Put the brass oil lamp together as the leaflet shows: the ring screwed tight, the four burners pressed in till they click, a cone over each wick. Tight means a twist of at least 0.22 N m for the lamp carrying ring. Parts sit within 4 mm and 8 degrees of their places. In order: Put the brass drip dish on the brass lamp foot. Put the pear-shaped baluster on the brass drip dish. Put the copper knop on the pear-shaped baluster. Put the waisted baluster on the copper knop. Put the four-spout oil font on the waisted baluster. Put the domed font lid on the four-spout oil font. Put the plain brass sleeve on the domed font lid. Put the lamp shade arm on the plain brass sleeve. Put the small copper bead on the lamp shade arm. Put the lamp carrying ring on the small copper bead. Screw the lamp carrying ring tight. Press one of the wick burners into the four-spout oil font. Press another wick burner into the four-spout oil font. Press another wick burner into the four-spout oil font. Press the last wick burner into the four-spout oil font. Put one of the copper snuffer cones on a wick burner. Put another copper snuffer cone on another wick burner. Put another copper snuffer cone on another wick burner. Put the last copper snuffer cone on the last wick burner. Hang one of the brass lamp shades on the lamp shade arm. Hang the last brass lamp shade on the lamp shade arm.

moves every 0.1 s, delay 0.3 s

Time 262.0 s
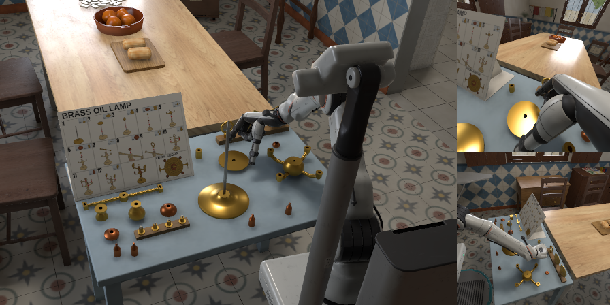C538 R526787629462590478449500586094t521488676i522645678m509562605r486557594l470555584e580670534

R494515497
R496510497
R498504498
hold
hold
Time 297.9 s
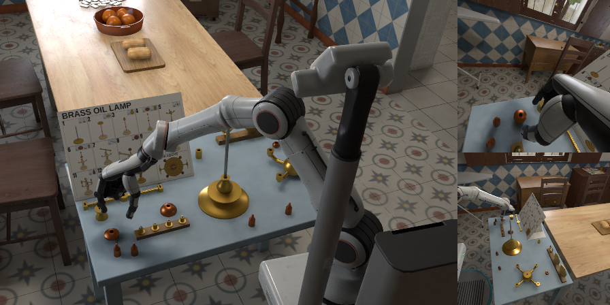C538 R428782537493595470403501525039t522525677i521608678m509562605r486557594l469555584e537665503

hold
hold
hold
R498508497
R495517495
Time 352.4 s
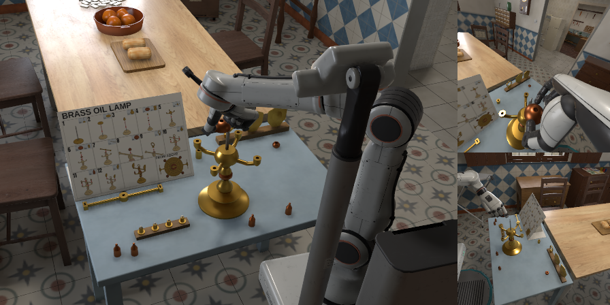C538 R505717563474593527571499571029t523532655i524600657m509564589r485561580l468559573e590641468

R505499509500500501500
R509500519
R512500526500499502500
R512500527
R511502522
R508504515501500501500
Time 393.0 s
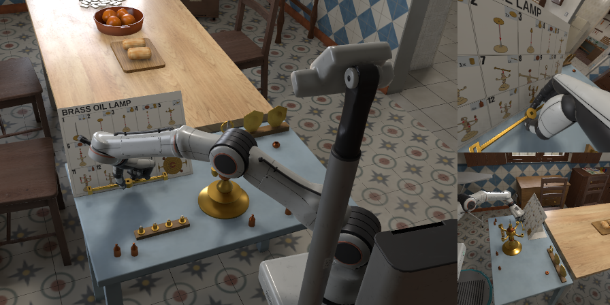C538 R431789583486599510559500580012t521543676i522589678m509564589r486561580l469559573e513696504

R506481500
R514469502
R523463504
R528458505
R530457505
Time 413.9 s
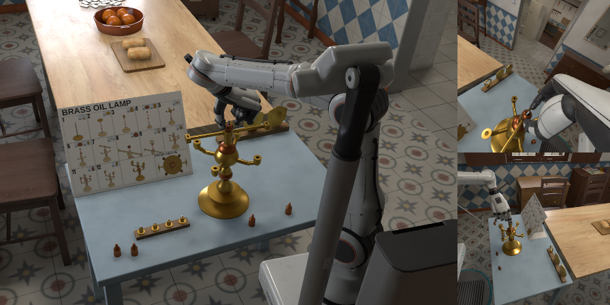C538 R514719573489598517586501551017t523539676i522591679m510564589r485561579l469560572e576642478

R510506545503507501500t499496500m499500508r500501505
R503517549504507501500m500500505r500501505l501500502
R498524549504505501500r500500503l500500502
R497527549504504501500l500500502
R496529546504504501500m500500501r500499502l500500503
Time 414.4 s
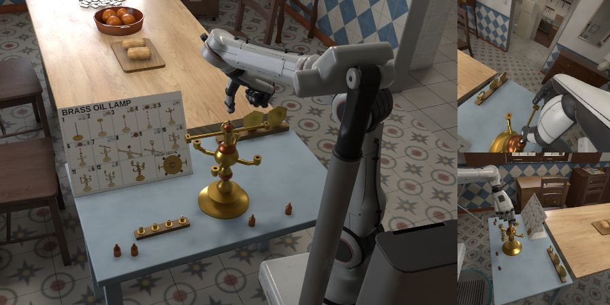C538 R524711586489597520590501543042t521522676i521610678m509562602r486558590l469556580e575643481

R495531545
R493533543503501501500
R493534541503500502500
R493536540
R494536539502499501500
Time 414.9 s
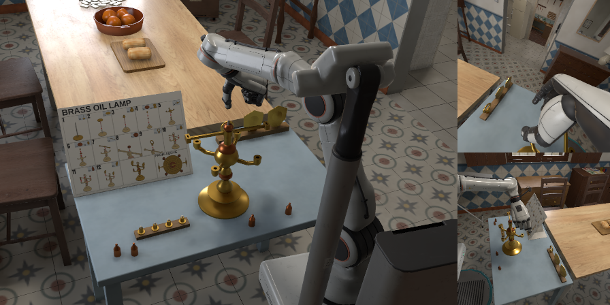C538 R522726612491596525593500536042t521522676i521610678m509562605r486557594l469556584e563650500

R493535538
R493535539503499501500
R493537540
R493537538
R494535531502499501500
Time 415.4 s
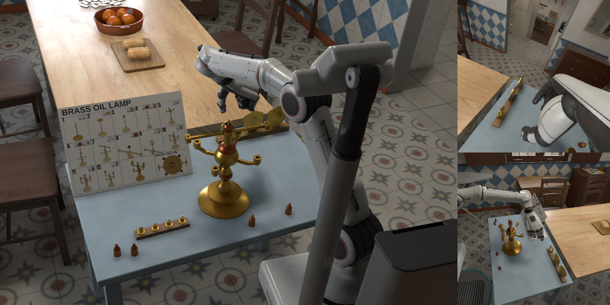C538 R519745635490596526593500536042t521522676i521610678m509562605r486557594l469556585e554664518

R494533523
R496525515
R498516508
R500507502
hold
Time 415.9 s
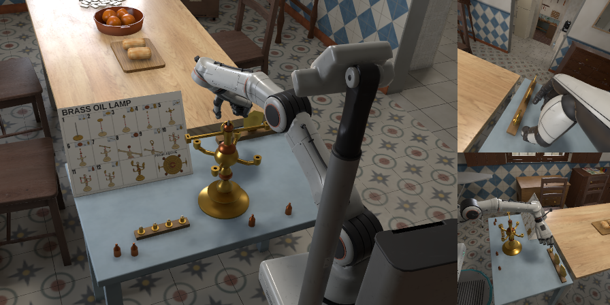C538 R516765654489596527593500537042t521522676i521610678m509562605r486557594l469556585e547683533

hold
hold
hold
R502510504
R502521509500501500500
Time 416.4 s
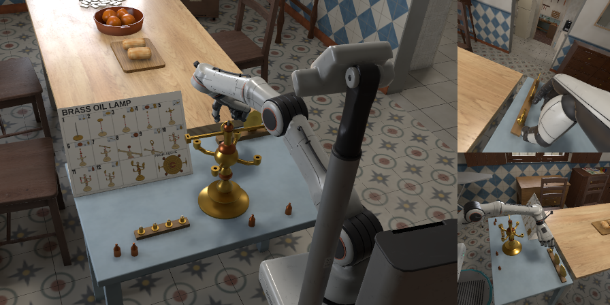C538 R515769656489595529593500538042t521522676i521610678m509562605r486557594l469556585e546686535

R502529511
R500526509501501501500
R500519506
R500511503
R501505501
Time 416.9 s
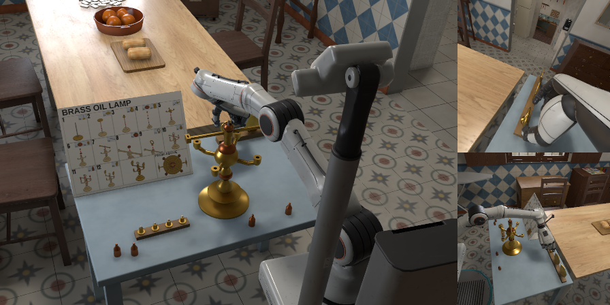C538 R515779660489595528593500536042t521522676i521610678m509562605r486557594l469556585e545693538

hold
hold
hold
hold
Rt501504500i500497500
Rt501509500i500491500
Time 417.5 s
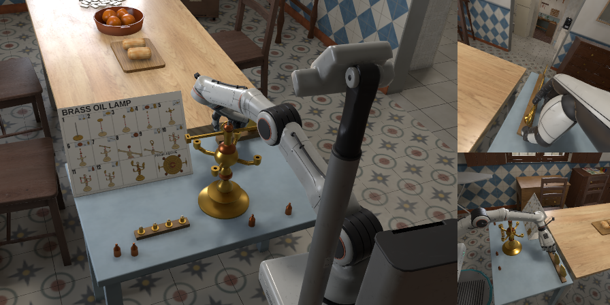C538 R515784661489595529593500536042t521522676i521610678m509562605r486557594l469556585e544698540

Rt500513500i500488500
Rt500501500i500498500
Rt500504499i500496499m500500499r500500498l501500499
Rt501510498i501489497m500500495r500500496l501501496
R501498500t502517497i502484497r500500496
R501491500t501516497m500500495r500500496l501501496
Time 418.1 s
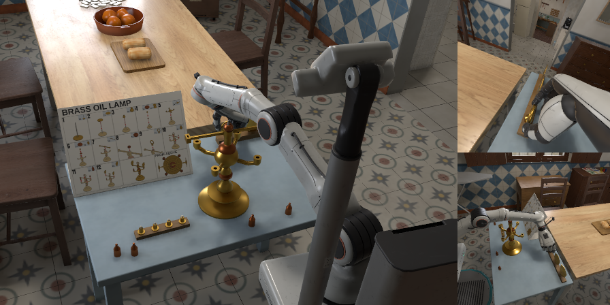C538 R515784661489595529593500536032t521529677i522603678m509562605r486557594l469556585e544698540

R501483499t501518497i501484497m500500496r500500496l501501497
R501478499i501483497m500500496r500500496l501501497
R501477499m500500496r500501496l500501497
R501477500m500500496r500501496l500501497
R501480499m500500496r500501496l500501497
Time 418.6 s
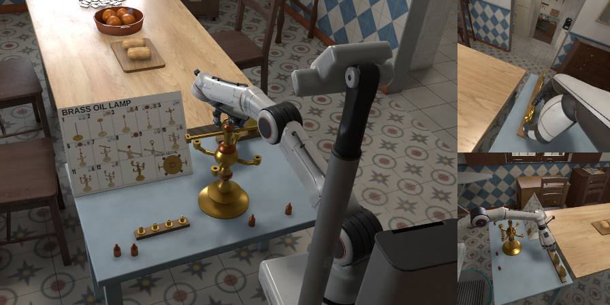C538 R515780661488595529593500536029t521531676i521601678m509562598r486557587l470557579e545697539

R501488499m500500496r499501496l500501497
hold
Rm500501497r499502498l500500498
hold
R501497499
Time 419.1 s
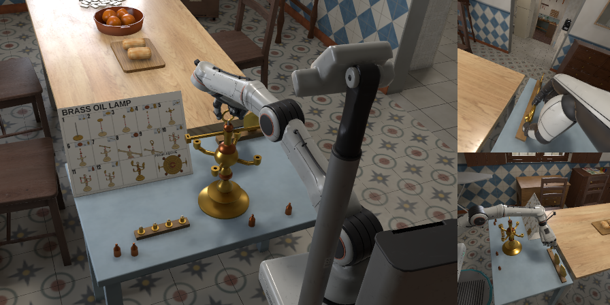C538 R515771661488595529593500536029t521531676i521602678m509562591r486558581l469559574e545694538

R501488496500498500500m500501500r500502499
R501476493500495500500
R500464487500490500500
R500459481500485500500
R500454477500482500500
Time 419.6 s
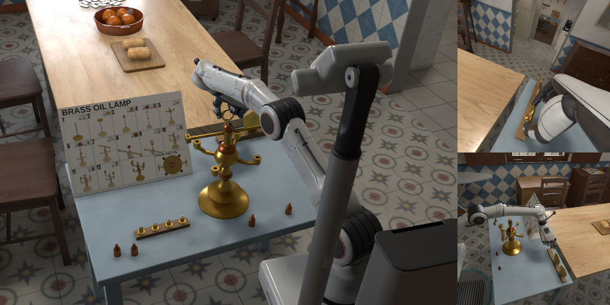C538 R515768660488595529592500538030t521531676i521602678m509563589r486561580l469559572e546692538

R500454476500482500500
R499453477499482501500
R499454477499482501500
R500454477500481500500
R500458477500481500500
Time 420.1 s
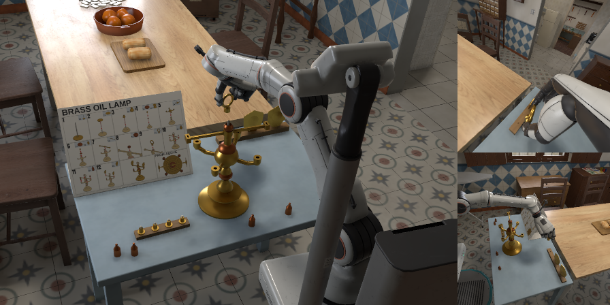C538 R513745650480595525577499564030t521531676i521602678m509564589r486561579l469559572e554668523

R500459477499481500500
R501461477499481501500
R501465478500481501500
R501467479500481501500
R501469479499481501500
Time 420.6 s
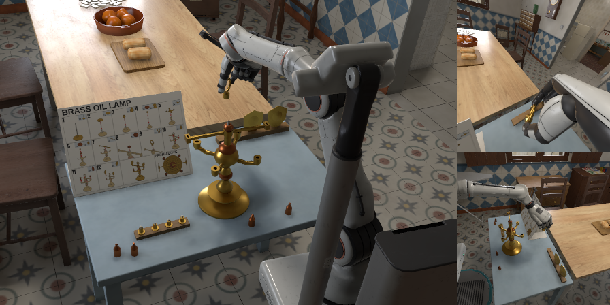C538 R511722636474595516549499587030t521531676i521602678m509564589r486561579l469559572e566653507

R502472478499482501500
R501475478500481501500
R502478479500481500500
R502481479499481500500
R502483479499481501500
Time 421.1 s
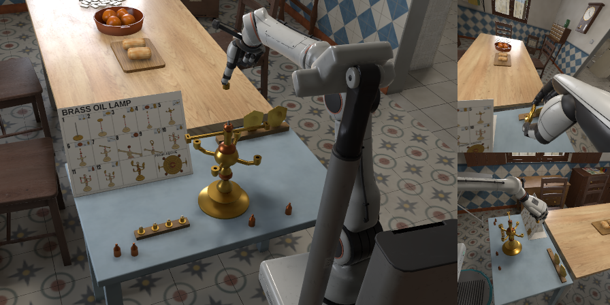C538 R511706624469595506515499599030t521531676i521602678m509564589r486561579l469559572e575646495

R502485479499481501500
R502488479499482501500
R502491478499481501500
R502493479498481501500
R503495480498482501500
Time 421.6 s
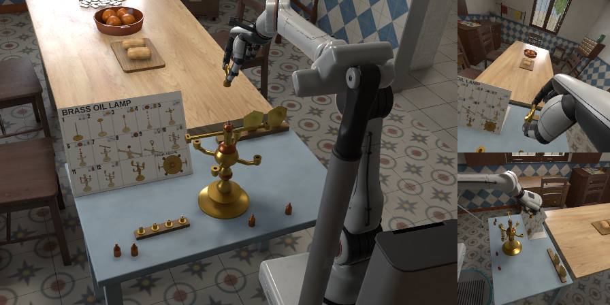C538 R511698612470595495478499598030t521531676i521602678m509564589r486561579l469559572e580644488

R502496481499483501500
R502496484499486501500
R501497489499490500500
R502498494499495500500
R501499498
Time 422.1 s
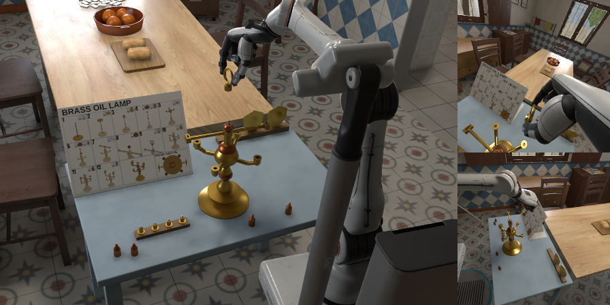C538 R511695600473595485447498585030t521531676i521602678m509564589r486561579l469559572e582643486

hold
hold
R501499495499496500500
R502498490498491500500
R502497487499487500500
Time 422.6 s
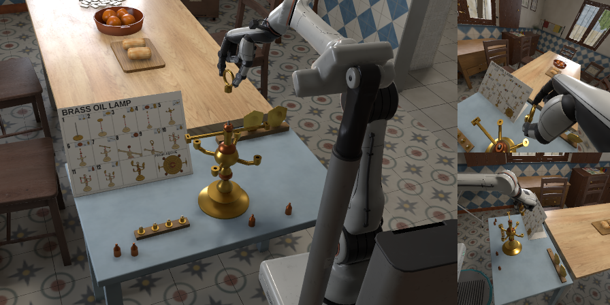C538 R511694598474595483442499581030t521531676i521602678m509564589r486561579l469559572e582643487

R502497484500483500500
R501498483500481500500
R501498484499481501500
R501499485498481501500
R501499486499481500500
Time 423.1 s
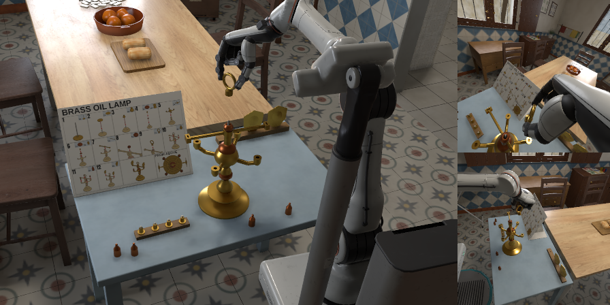C538 R512694592479595477425500566030t521531676i521602678m509564589r486561579l469559572e582644489

R501500486499481500500
R501500487499481500500
R500501489499481500500
R500501489499481500500
R500502490499481500500
